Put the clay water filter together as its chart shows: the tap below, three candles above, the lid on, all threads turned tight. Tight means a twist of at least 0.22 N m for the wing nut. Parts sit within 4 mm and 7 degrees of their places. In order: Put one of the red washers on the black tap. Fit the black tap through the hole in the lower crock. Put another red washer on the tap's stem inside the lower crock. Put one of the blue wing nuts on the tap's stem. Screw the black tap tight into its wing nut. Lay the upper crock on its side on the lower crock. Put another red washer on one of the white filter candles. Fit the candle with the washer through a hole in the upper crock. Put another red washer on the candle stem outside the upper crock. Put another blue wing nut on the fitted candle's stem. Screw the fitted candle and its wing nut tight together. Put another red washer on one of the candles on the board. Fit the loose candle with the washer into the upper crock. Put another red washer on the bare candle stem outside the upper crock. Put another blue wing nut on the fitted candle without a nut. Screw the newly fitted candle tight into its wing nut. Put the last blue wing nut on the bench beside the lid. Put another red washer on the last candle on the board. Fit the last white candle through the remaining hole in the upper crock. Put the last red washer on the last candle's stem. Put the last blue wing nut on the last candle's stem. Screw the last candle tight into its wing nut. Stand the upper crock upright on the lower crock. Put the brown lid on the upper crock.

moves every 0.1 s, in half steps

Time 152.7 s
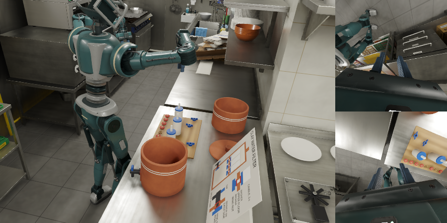C531 R527660649500600500530500404046e527611574 L431667755523592469580501561035e348615744

B505499502
B505498502
B505498502
B505498501
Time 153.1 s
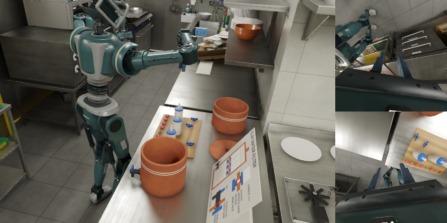C531 R529660651500600500530500405046e530611576 L432667757523592469579501561035e350615745

B504498501
B504498501
B505498502
B505499502
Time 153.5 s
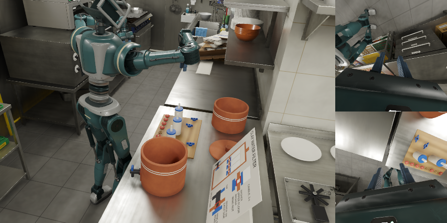C531 R530660652500600500530500405046e532611577 L434667757523592470579501561035e351615746

B504499501
B503499501
B503499501
B502499501
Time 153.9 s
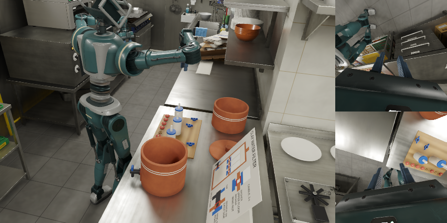C531 R532660653500600500531500405046e533611578 L435667758523592470579501562035e352615746

B502499500
hold
hold
hold
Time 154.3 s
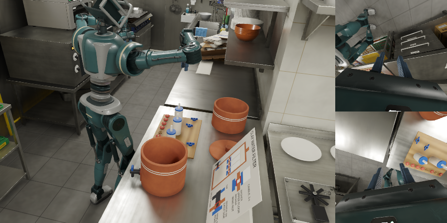C531 R532660654500600500531500405046e534611579 L435667759523592470579501562035e353615747

R503504474
R510508443
R523514414
R536520396
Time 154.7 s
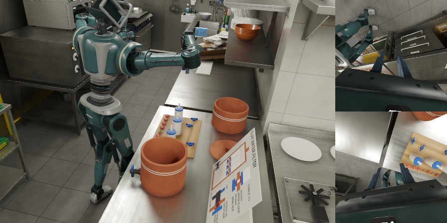C531 R535662643500600500531500405046e531615568 L435667759523592470579501562035e353615747

R553530390500498500500
R569536394
R583542405
R594544418
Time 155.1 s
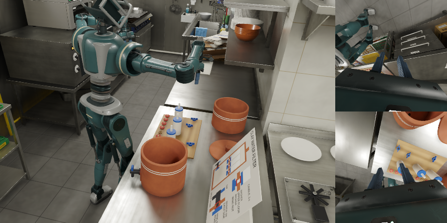C531 R549669621499600501532501405046e523626551 L435667759523592470579501562035e353615747

R606548437
R614552455498498499500
R620552482
R620550508e543476569
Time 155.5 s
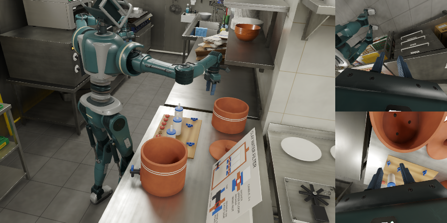C531 R569679610499600500532500405046e524626553 L435667759523592470579501562035e353615747

R609542540e553472596
R593532563500498496500e550476608
R566520566
R538512557
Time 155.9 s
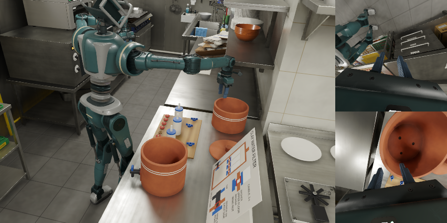C531 R591687620499600499533500406046e534622573 L435667759523592470579501562035e353614747

R518504536501500498500
hold
hold
hold
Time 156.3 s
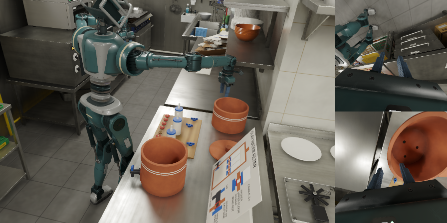C531 R594688624500600500533500406046e536622578 L435667759523592470579501562035e353614747

R501500503
hold
hold
hold
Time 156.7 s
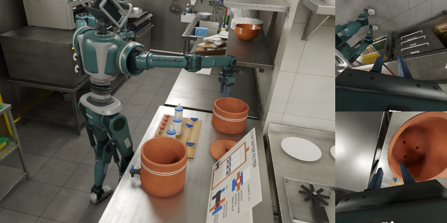C531 R594688624500600500533500406046e536622578 L435667759523592470579501562035e353614747

R499522502
R499544506
R500558504
R501560503
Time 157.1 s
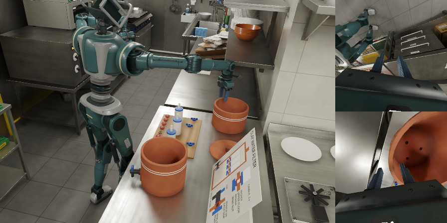C531 R594697625500600500533500406046e536624580 L435667759523592470579501562035e353614747

R500562500
R500560500
R500552500
R500540500
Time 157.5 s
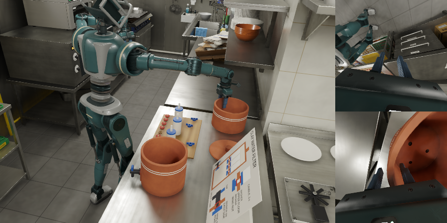C531 R594708625500600500533500406046e537629583 L435667759523592470579501562035e353614747

R500524500
hold
hold
R500498500500500500460
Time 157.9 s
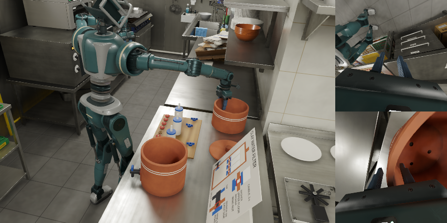C531 R594711625500600500533500406046e537631584 L435667759523592470579501562035e353614747

R500498500500500500460
R500500500500500500460
R500500500500500500466
hold
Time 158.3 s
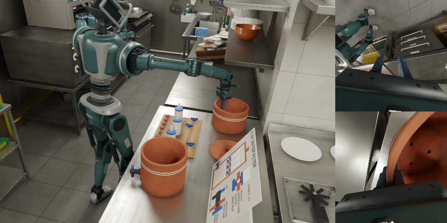C531 R594711625500600500533500406012e537630584 L435667759523592470579501562035e353614747

hold
hold
hold
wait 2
R502488497508502502500
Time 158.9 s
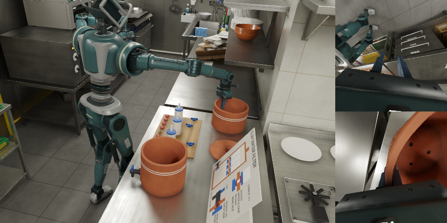C531 R594711625500600500534500406009e537630583 L435667759523592470579501562035e353614747

R503474490516502505500
R506464485523502509500
R506462482525502508500
R506460482524502507500
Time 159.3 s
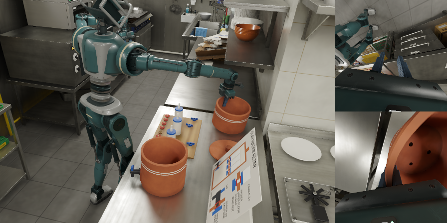C531 R595706622496599512534513407009e536630578 L435667759523592470579501562035e353614747

R507460481523502509500
R507462481523502509500
R508464479521502508500
R508464479521502508500
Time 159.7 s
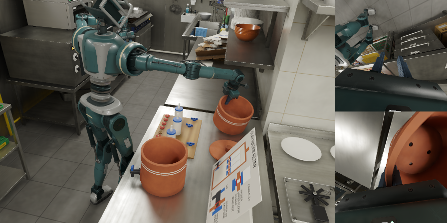C531 R597699617490595528532530410009e534630573 L435667759523592470579501562035e353614747

R508466479521504508500
R507464483519506507500
R508462491518510506500
R511460497517516503500
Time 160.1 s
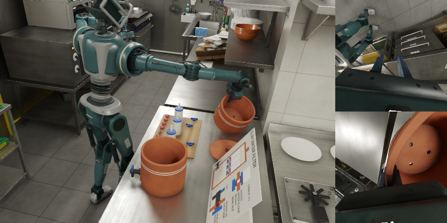C531 R599693614486589543527545415009e534631572 L436667759523593470579501562035e353615747

R512456500513520501500
R512454500509522501500
R514446496503520499500
R513446498503518499500
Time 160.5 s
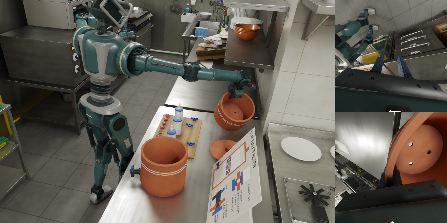C531 R602684614493582556511557418009e532630568 L436667759523593470579501562035e353614747

R512450500507518500500
R510456499510520499500
R511458497510520499500
R507460495508518498500
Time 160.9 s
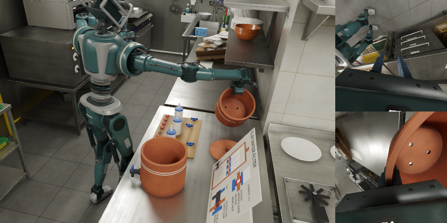C531 R605678614502576565499565424009e530629563 L436667759523593470579501562035e353614747

R505462496508518498500
R504464493508518498500
R505466491508518498500
R504466493508516498500
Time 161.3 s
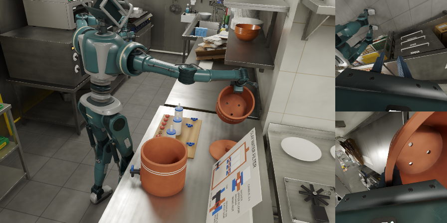C531 R607672613513569571489572432009e527628557 L436667759523593470579501562035e353614747

R502466492509518496500
R502464492511518497500
R502466492511518497500
R502468492510516499500
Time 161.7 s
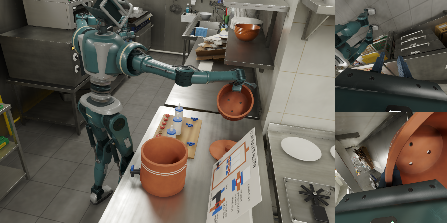C531 R608668612523562575483578440009e523628550 L436667759523593470579501562035e353614747

R502470492507514500500
R499478495503508499500
R497484498501502498500
hold
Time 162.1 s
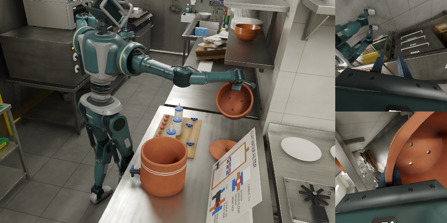C531 R609666611529558576480582446009e521628548 L436667759523593470579501562035e353614747

hold
hold
R496488500500500500500
R487476499 L505490496
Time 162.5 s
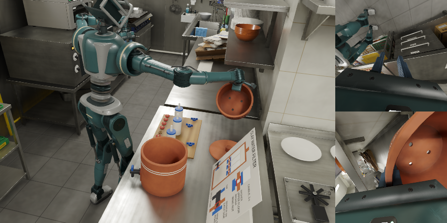C531 R609666611529558577480582446009e521628548 L436667759523593470579501562035e353614747

R473456498 L519472488
R460434497 L534446478
R447416499 L549426468
R439408501e464506467 L559414463
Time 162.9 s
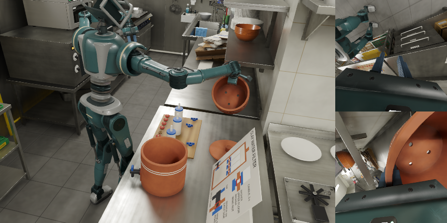C531 R600654611529559575479581445009e516628542 L445655753523593470579501562035e358610747

R439404501e468508472 L560414461
R438406503e472508477 L551426468
R438404503 L538442474
R438406503 L521466484
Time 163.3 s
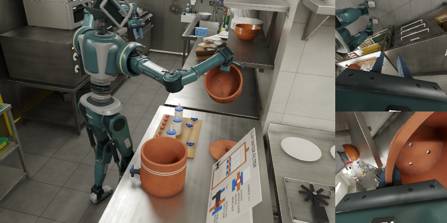C531 R588637611528559576479581445009e510629537 L456641746522593470579501562035e369602747

R441406502
R445416503 L497498501
R455432502
R471452502 L497500501
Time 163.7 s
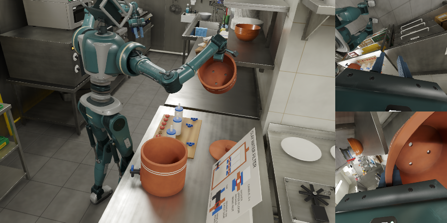C531 R578623612528558576479581446009e508629535 L456640746523593470579501562035e370601746

R487472499
R496486500
hold
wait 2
L495500501
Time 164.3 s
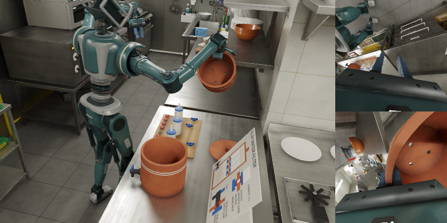C531 R577622612528558577480582446009e508629535 L456640746523593470579501562035e370601746

R491486499 L492500502
hold
hold
hold
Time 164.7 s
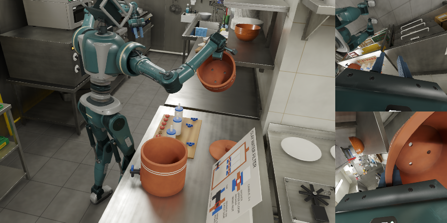C531 R577621612528558577480582446009e508629535 L456640746523593470579501562035e370602747

hold
B499500499
B493498496
B482494490
B471491484
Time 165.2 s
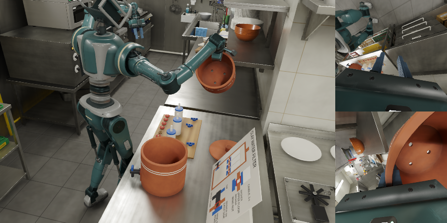C531 R576621608529557576479582447009e505629531 L456640744522592469579501561035e370602744

B460488478
B452486473
B445484469
B440483466
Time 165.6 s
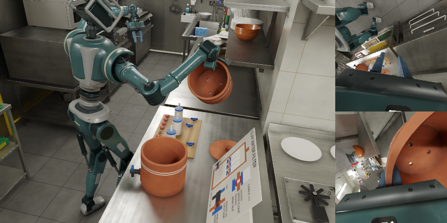C531 R564621576535558574475582448009e488629505 L456640720520593468584501554035e370602728

B437482464
B436482464
B437482465
B441483467
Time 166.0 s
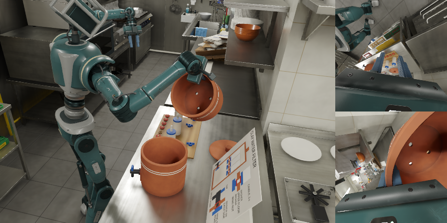C531 R542621529544558569469582451009e462629472 L451640686516593466590501544035e368602707

B446485469
B453487473
B462489478
B472491484
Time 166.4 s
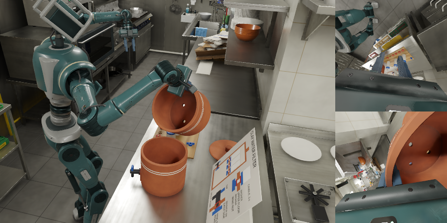C531 R526621504549558566465582454009e439629449 L447640666513593465593501537035e365602691

B483495490
B495497495
B509495489
B524488474
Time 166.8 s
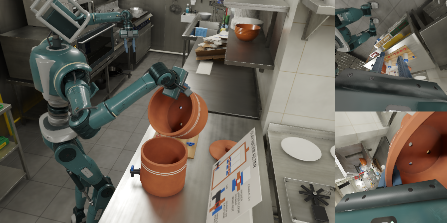C531 R523620496551557564464582455009e434629444 L450640661512592464594501534035e367602687

B536480458
B543475450
B543475450
B537479457
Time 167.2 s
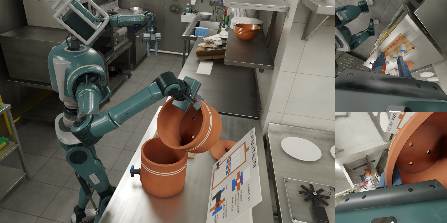C531 R535622473560558556458582461009e437629436 L486640647506593463598501520035e404602686

B524487471
B509495488
hold
hold
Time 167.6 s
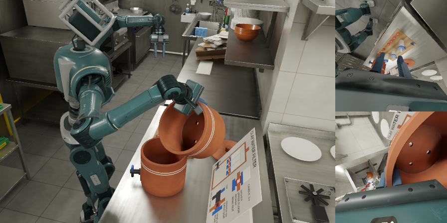C531 R536622467562557554457582462009e438629433 L493640643505593463599501516035e418602684

hold
hold
hold
hold
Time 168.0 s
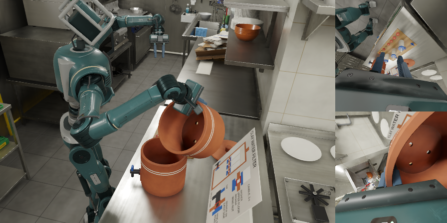C531 R535621468562557554457582462009e437629433 L492640643505593463599501517035e417602684

hold
hold
hold
R481492509503492499500
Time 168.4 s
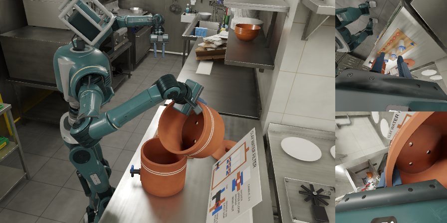C531 R535621468561557554457582462009e438629433 L493640643505593463599501517035e417602684

R461494519509482496500
R444496528513474494500
R438496531514472492500
R435496532516470493500
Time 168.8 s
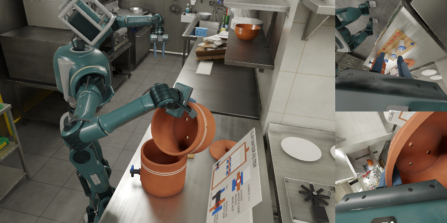C531 R524623474552547571469588464009e430632432 L492640643505593463599501517035e417602684

R434496533518470492500
R435498532519470491500e468532502
R434498533519470488500e470530503
R435496532519470488500e467528504
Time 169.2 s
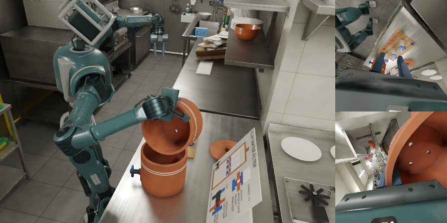C531 R511624480537532587485595472009e423638433 L492640643505593462599501517035e417602684

R436496530520472489500e469526505
R444498525519476491500e475530506
R455504518518482492500
R474518505517490494500
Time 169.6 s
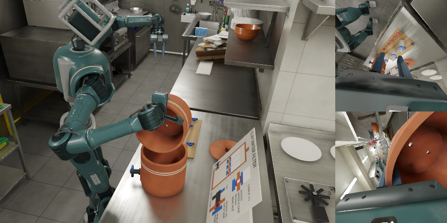C531 R501627485524518595495598483009e418644434 L492640643505593462599501517035e417602684

R488532497516496496500
R493536492514500496500
R493530492513500498500
R496514495510500499500
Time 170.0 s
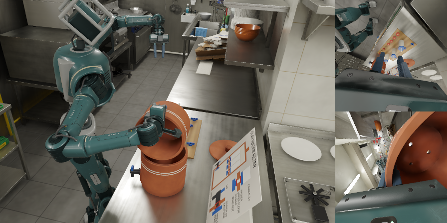C531 R500636483524511596497599490009e414647435 L492640643505593463599501517035e417602684

hold
hold
hold
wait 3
R496492502
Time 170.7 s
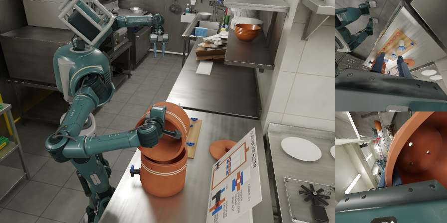C531 R500636483524511596497599490009e414647435 L492640643505593463599501517035e417602684

R496500502
R496506502
R497508501
R497506501
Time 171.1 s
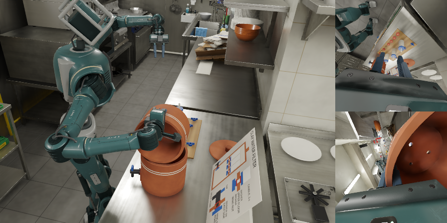C531 R500640483524510596497599490009e413648435 L492640643505593462599501517035e417602684

R497502501
R496502502
R497504501
R497508498
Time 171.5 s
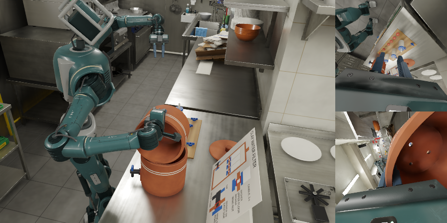C531 R500640484524512596497599489009e413647435 L492640644506592462599501517035e417602684

R498510496507500500500
R499514497
R499516495504500500500
R499520495
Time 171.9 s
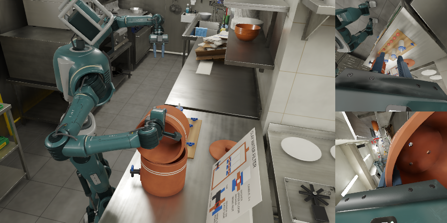C531 R500640485524514596496599487009e413647435 L492640644506592462599501517035e417602684

R500522493504500500500
R498524492
hold
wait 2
R499520490
